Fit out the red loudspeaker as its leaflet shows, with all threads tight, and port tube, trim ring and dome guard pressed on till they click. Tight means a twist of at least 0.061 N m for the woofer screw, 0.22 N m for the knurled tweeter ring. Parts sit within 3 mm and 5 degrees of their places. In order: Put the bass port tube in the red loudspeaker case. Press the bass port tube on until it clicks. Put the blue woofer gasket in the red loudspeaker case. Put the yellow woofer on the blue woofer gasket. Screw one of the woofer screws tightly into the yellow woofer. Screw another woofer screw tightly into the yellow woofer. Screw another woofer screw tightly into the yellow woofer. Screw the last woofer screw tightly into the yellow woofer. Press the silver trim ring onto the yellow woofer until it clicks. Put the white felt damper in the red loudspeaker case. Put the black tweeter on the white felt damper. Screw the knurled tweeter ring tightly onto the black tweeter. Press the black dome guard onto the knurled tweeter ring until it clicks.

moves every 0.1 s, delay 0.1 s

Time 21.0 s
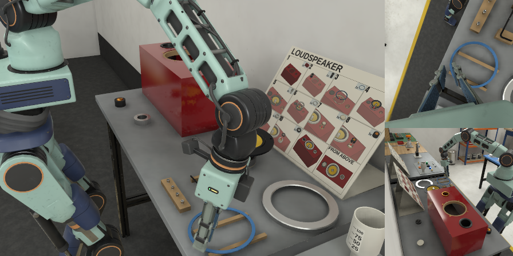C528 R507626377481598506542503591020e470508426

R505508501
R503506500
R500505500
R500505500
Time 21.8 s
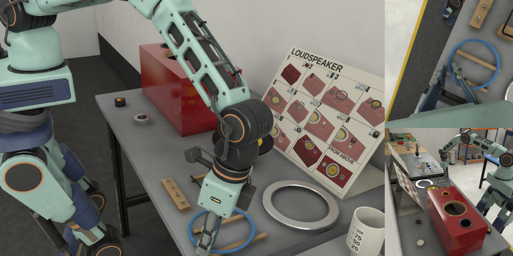C528 R508631377482598507543501590020e471513424

hold
hold
hold
hold
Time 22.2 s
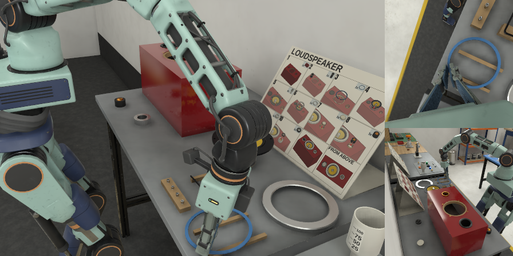C528 R508631376481598507543502590006e470513424

hold
R500501500501500500497
R500501500
R500501500500500500500
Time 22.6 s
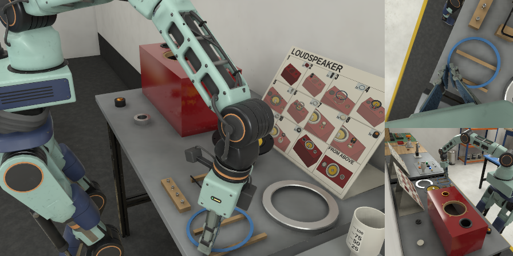C528 R509630377481598508543501590006e471513424

hold
hold
R500491500
R500479501
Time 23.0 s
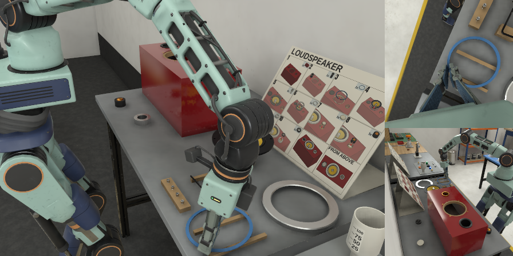C528 R508630377481598508543501590005e471513424

R499464505
R498456511501500501500
R498453520
R496455529
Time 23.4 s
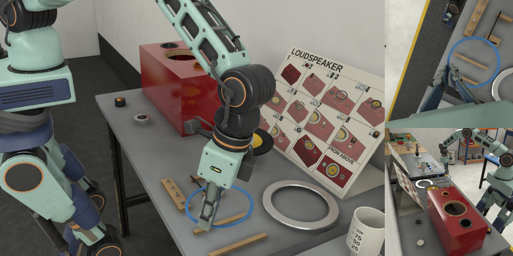C528 R508614380481598508543501590005e469502427

R495459536
R494464541501500502500
R494469544
R494472547501500502500
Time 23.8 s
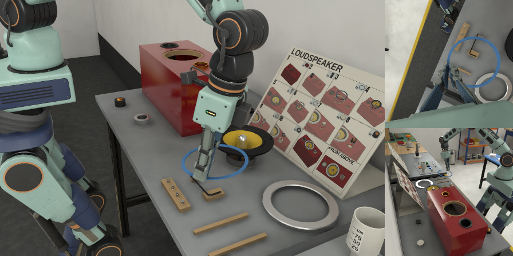C528 R506597396480598508543501590005e464484438

R494475549
R494478550501500502500
R494480551
R494482552502501502500
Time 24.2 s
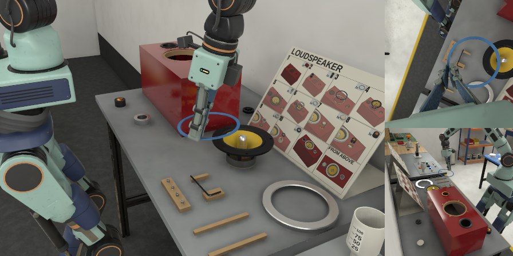C528 R503587417479597508543502590005e459471451

R493484553
R493486553
R493487553501500502500
R493488554
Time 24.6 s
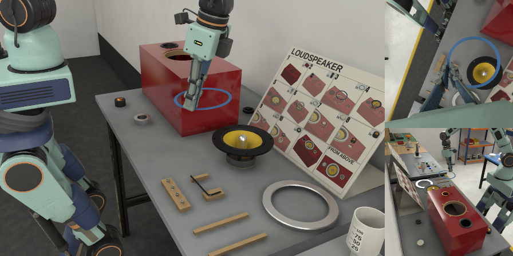C528 R500580440478597509543502590005e451462463

R494489553
R493490554502500501500
R493491554
R494493553501500501500
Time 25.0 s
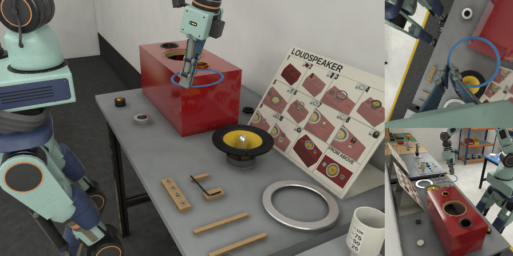C528 R497575463476597510543501590005e445457471

R493494555501500502500
R493494555
R493495554
R493496555502500501500
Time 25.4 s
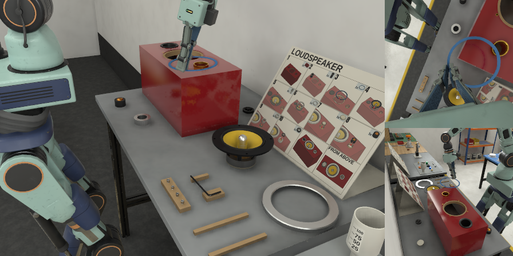C528 R494573487474596510543502590005e440455478

R493497555
R493498554501500501500
R493499555501500501500
R493501554501500501500e504504512
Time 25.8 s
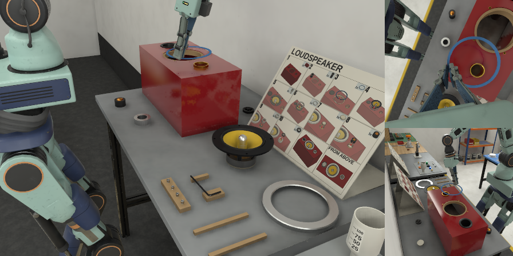C528 R490571510473596511543502590005e439455485

R493503554
R493505553502500501500
R494508549
R495512540
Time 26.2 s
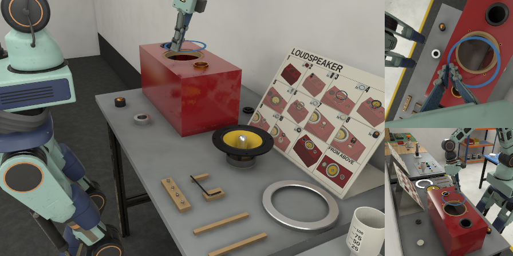C528 R487573534471595512543502590005e441457492

R497515524
R499515508
R500510500
hold
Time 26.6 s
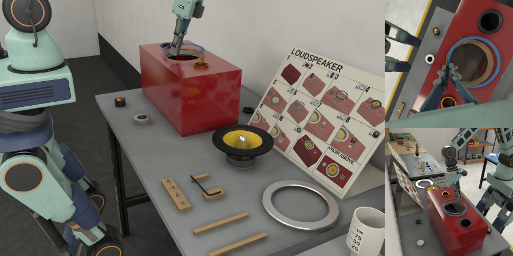C528 R486579542471595512543502590005e445461497

hold
hold
R499502497496500503500
R498503494493500504500
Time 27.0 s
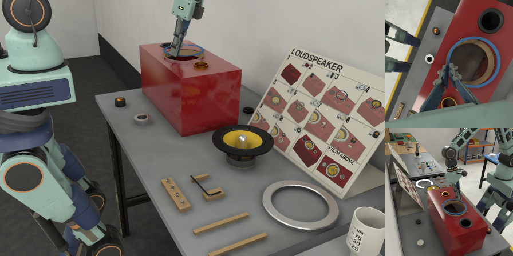C528 R486579542471595512543502590005e445461497

R499504496495500503500
R500503499
R500503501
R501504502501500500500
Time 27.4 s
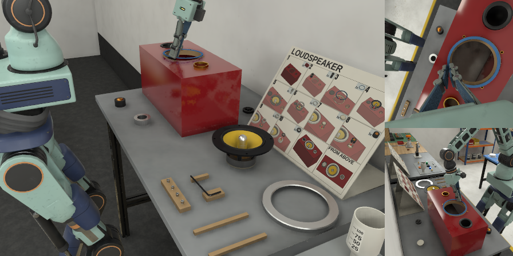C528 R486581541467594506543509590005e447463500

R500504502502500499500
R500503500502500499500
R500501500501500499500
R501500500501500499508
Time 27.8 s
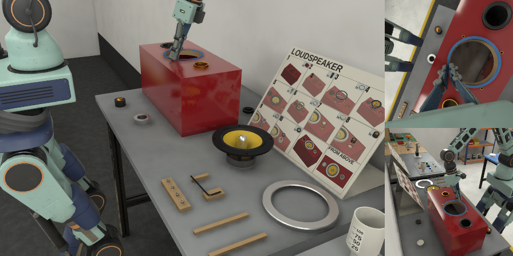C528 R486582541468594508543506590005e448463499

R500500500500500500500
hold
hold
R500500500
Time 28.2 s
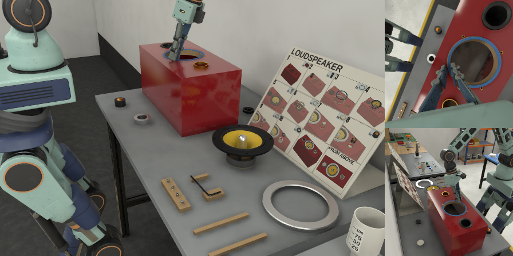C528 R486582541468595508543506590014e448463499

R500496500
R500492500
R500490500
R500490500
R500493500
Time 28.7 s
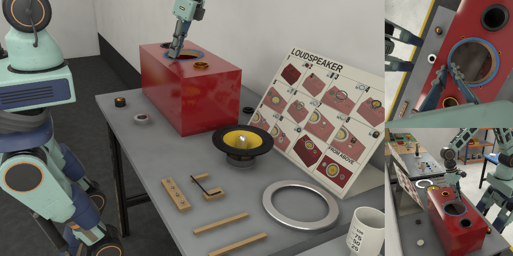C528 R486579541469595508543506590014e446462499

hold
hold
hold
R499500504500507498486
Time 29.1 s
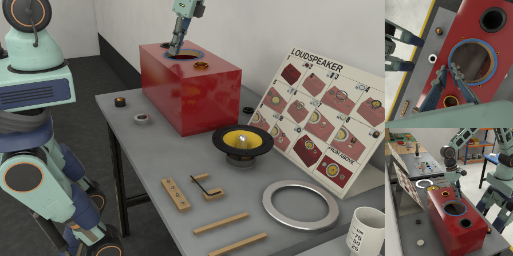C528 R486578541469595508543506590014e446461498

R498499509499515495500
R496499514496525493500
R495499519494533491500
R494500521493537490500
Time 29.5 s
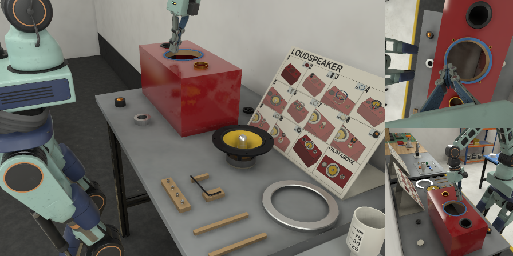C528 R485578545479597512566505575000e441459499

R494501521492538491500
R495504518491535493500
R496507515491531495500
R498507509493523497500
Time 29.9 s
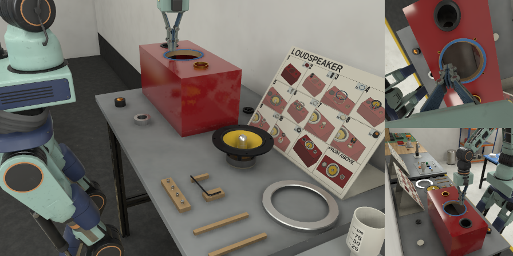C528 R482579554496600505595502530000e430456505

R499506504496516498500
R500503501498508499500
hold
hold
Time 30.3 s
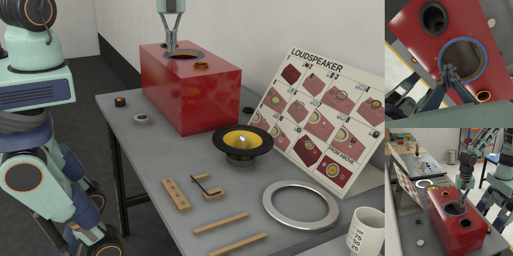C528 R482581555499600500600501510000e428458511

hold
R498507499
R497514499
R496512499
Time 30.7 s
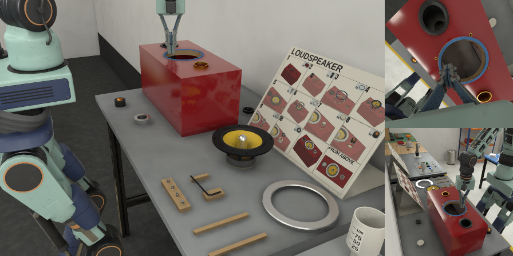C528 R481583555499600500599501510000e429458512

R496505499
R495501499
R496500500
hold
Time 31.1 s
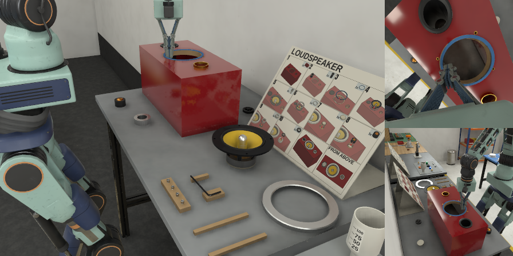C528 R479585555499600500599501510000e429459512

hold
R502499500
R505496500
R508488501
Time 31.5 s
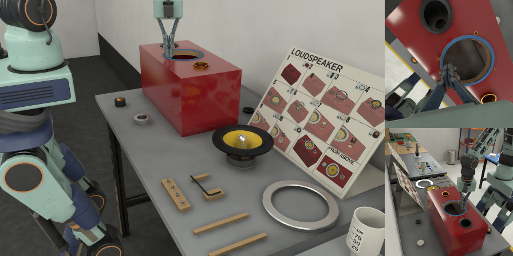C528 R480585555499600500599501510000e429459512

R508481501
R504486500
R501495500
R500500500
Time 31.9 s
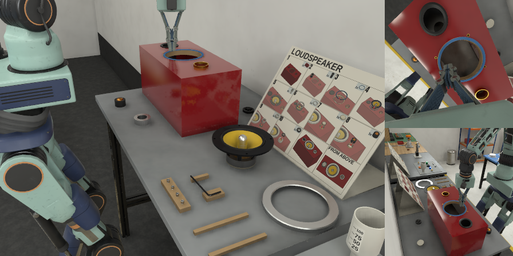C528 R482579555499600500599501510000e428458511

hold
R500500500500499500500
R501501498500493500500
R501503495500486500500
R501504492500480500500
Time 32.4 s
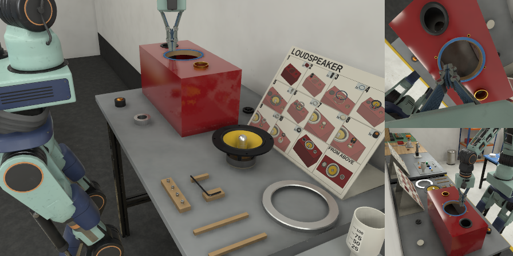C528 R483579555499600500599501514000e428458510

R501504491500476500500
R501503493500479500500
R501502495500486500500
R501501498500493500500
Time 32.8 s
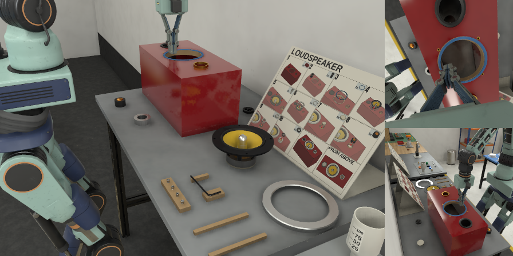C528 R483581552499600500590501544000e430457508

hold
R500500500
hold
R499501500
R499507499
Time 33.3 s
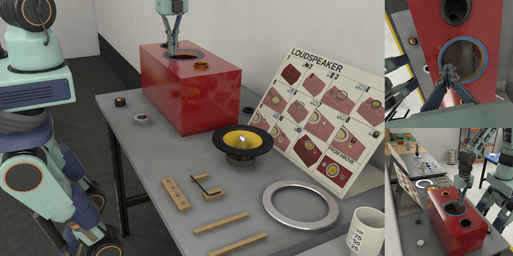C528 R483581551499600500587501549000e430457508

R498512499
R497510499
R496505498
R496502497
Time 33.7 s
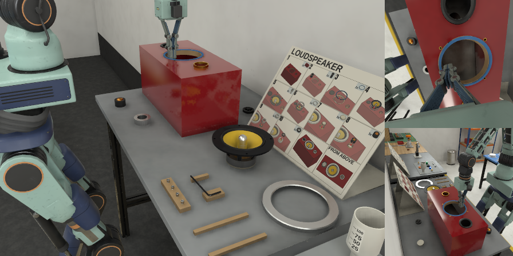C528 R482585551499600500587501549000e431458509

R497500498
R498500499
hold
R502499501
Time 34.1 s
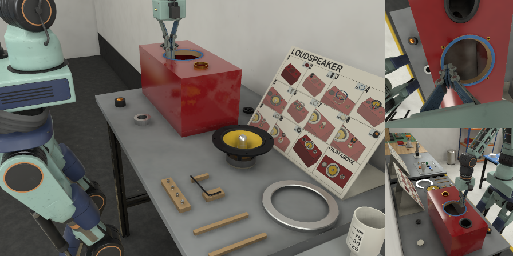C528 R481585550499600500587501549000e430457508

R505496503
R507488504
R507481503
R504485502
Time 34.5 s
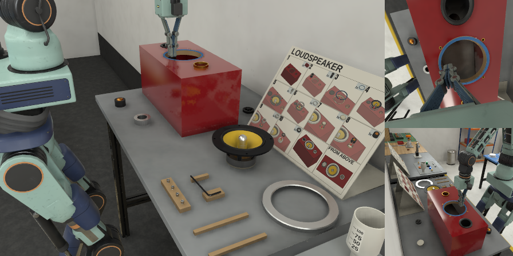C528 R483582551499600500587501549000e431457508

hold
hold
hold
R504496492500497500540
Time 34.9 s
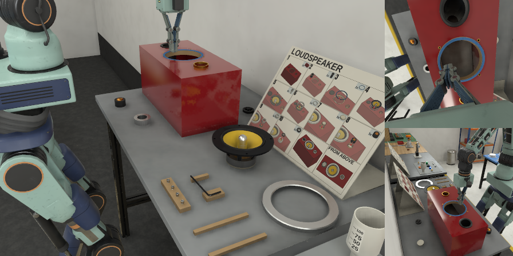C528 R484579551499600500587501549000e430457507

R509492483500495500540
R516491471500493500540
R522492461500490500540
R526494454500488500500
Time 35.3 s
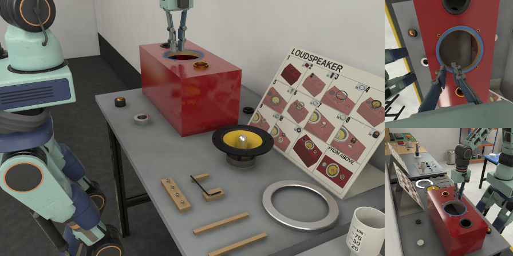C528 R489576542499600500582501557025e430455503

R527495452500488500500
R526497453500488500500
R526498452499488500500
R526500453499488500500
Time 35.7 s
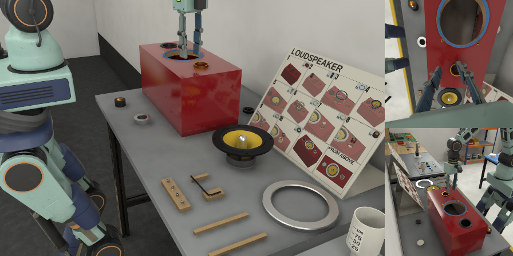C528 R500574522499600500571500571046e433454495

R526502453499488499500
R526503452500488499500
R526505452500488500500
R526507453499488500500
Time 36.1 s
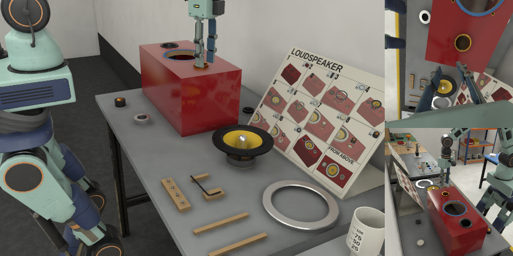C528 R511575502499600501557500582046e439455489

R526510453499488500500
R526512454499488500500
R526515454499488499500
R524520456500488499500
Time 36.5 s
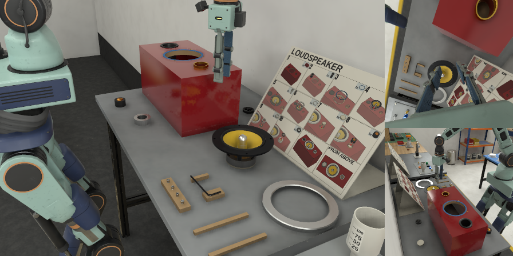C528 R523580481499600500541501591046e449460482

R522525459500488500500
R521532462499488500500
R518538468499488499500
R512539479500489499500
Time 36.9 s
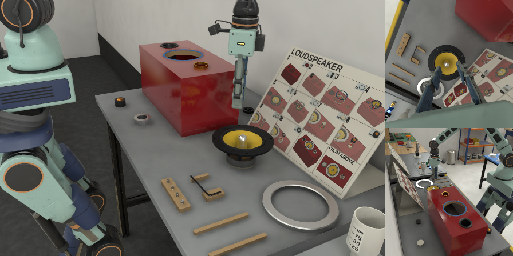C528 R532592464498600500523500597046e461469474

R507538487500491499500
R503531494499494499500
R501520498499497499500
R500509501
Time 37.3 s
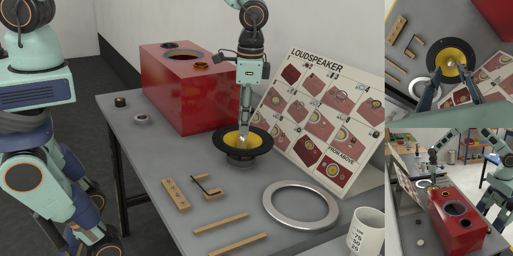C528 R535607459499600500512500599046e470479469

hold
hold
R500500500
R500501500
R501505502501500500500
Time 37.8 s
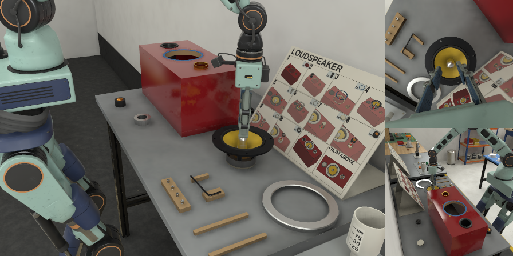C528 R535608459499600499511501599046e470480469

R501510504
R501518503
R501523502
R501519500
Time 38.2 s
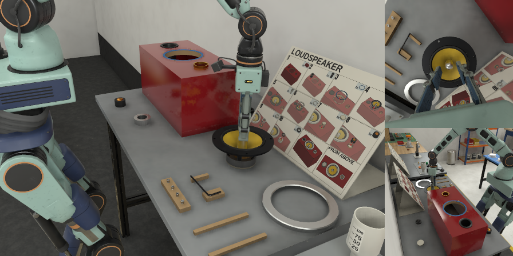C528 R535612460499600500511500599046e472483469

R500510500
hold
hold
R500500500500500500460
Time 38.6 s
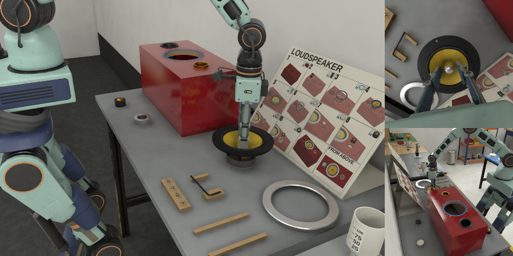C528 R536618460499600500511500599046e475486469

R500500500500500500460
R500500500500500500460
R500500500500500500467
hold
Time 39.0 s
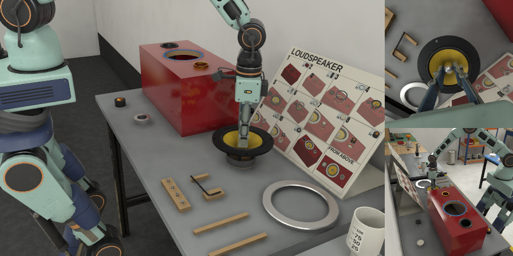C528 R536618460499600500511500599027e474486469

hold
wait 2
R500490500
R500478500
R500460502500502499500
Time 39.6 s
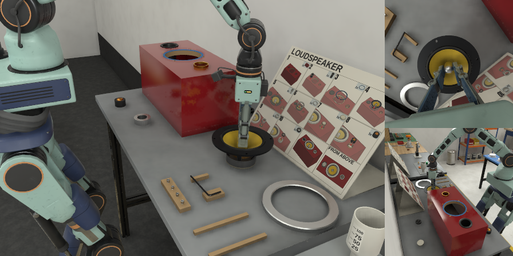C528 R535617460499600500511500599026e474485469

R499443504500504499500
R497439509500504499500
R494441513500504500500
R491445519500504500500
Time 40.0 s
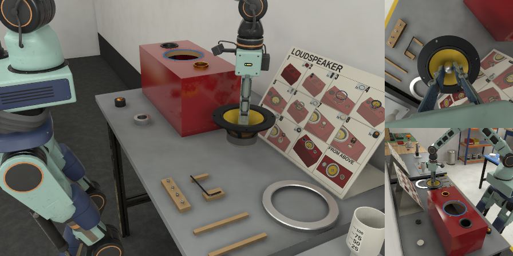C528 R535598462500600500516500599026e466474471

R490447523500504500500e473475508
R487450529500503500500
R485455534501503500500
R483461538501504500500
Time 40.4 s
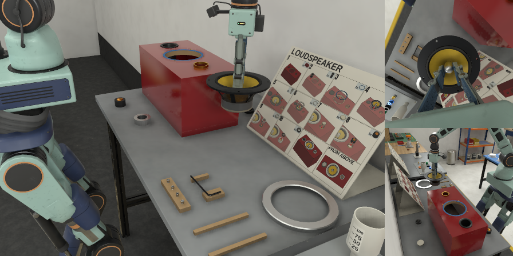C528 R530577472499600500521500598026e454463476

R482464542500504500500
R480469544500504500500
R479472547501504500500
R479477547501504500500
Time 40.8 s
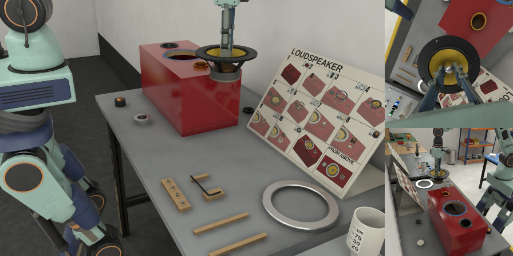C528 R523563489499600500527500596026e443457482

R478481548500504500500
R478485549500503500500
R477487550501503500500
R477490549501504500500
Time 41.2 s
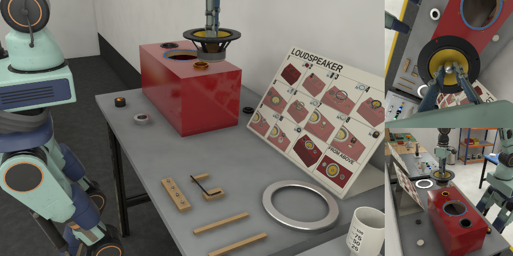C528 R514556510499600500533500594026e436453487

R478493549500504500500
R478496550500503500500
R477499551501503500500
R477502550501504500500
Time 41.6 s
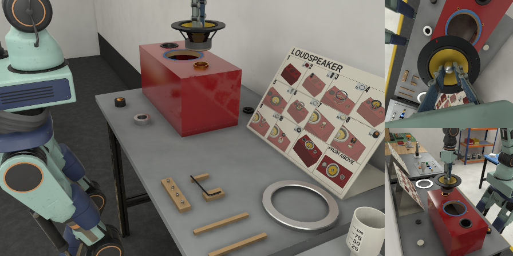C528 R504555532499600499538501592026e432453493

R478507548501504500500
R481516544501503500500
R484525534500503500500
R491533518
